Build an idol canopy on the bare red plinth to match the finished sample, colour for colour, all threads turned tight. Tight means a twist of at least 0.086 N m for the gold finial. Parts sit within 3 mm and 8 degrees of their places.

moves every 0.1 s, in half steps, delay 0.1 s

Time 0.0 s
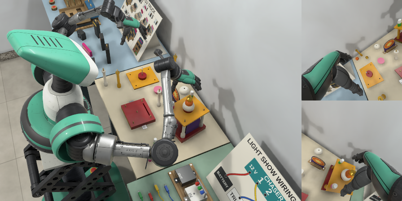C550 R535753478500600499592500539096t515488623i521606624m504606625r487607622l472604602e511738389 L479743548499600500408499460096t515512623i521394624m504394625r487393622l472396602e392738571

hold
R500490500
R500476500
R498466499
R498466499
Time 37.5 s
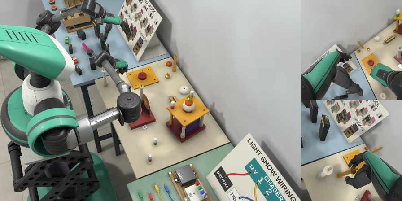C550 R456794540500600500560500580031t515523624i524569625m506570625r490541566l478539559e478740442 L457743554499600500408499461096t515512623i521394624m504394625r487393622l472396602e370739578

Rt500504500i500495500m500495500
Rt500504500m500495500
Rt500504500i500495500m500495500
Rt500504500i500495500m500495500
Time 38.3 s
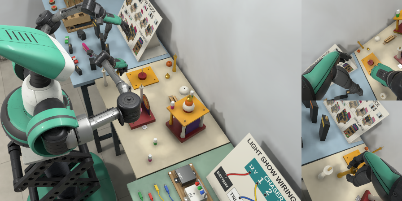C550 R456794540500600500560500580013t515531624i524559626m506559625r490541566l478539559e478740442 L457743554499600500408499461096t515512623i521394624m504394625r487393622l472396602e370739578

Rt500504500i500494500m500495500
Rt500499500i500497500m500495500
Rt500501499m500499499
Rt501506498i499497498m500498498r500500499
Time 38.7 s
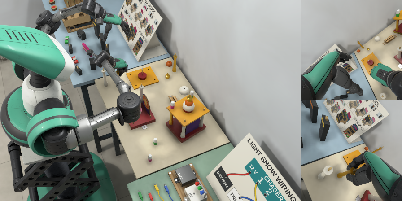C550 R456794540500600500560500580008t515531625i524555626m506554626r490541566l478539559e478740442 L457743554499600500408499461096t515512623i521394624m504394625r487393622l472396602e370739578

Rt501512497i499496498m500498498r500500497l501501498
R501498498t501514497i498495498m500496498
R501488490500502500500t501512497i498494498r500500497l501501497
R506478477500506500500m500495498r500500497
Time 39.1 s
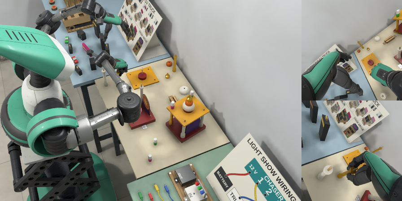C550 R456793539500600500560500580006t515534624i524556626m506555625r490541563l479540557e478740442 L457743554499600500408499461096t515512623i521394624m504394625r487393622l472396602e370739578

R512476455503512499500t501510497i498492497l500500498
R517478436503516499500r500500497l500500498
R522478421501520498500
R525476413501522498500r500500497l500501498
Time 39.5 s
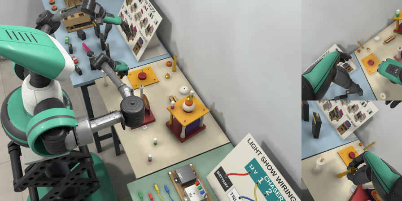C550 R459788529501600501567498574006t515534624i524556626m507555625r490541560l479540555e482737435 L457743554499600500408499461096t515512623i521394624m504394625r487393622l472396602e370739578

R523476413501522498500
R523476413501520498500i499493498r500501497l500501498
R521478418499520497500e517494436
R519482428499518497500
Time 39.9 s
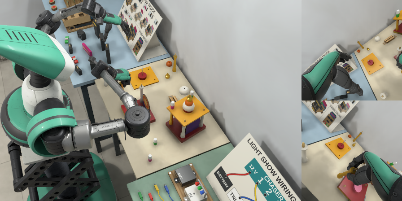C550 R464783510503600503578496562006t515534624i524555626m507555625r490541557l478541553e487734420 L457743554499600499408499461096t515512623i521394624m504394625r487393622l472396602e370739578

R514494448498514499500r499501499l500501499
R509504469500508500500
R503506486500504500500
hold
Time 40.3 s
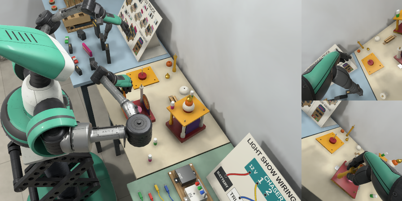C550 R467782500504600503583495555006t515534624i524555626m507555625r490542556l478542551e489734411 L457743554499600500408499461096t515512623i521394624m504394625r487393622l472396602e370739578

hold
R500500500498500499500
hold
R503502499499500504500
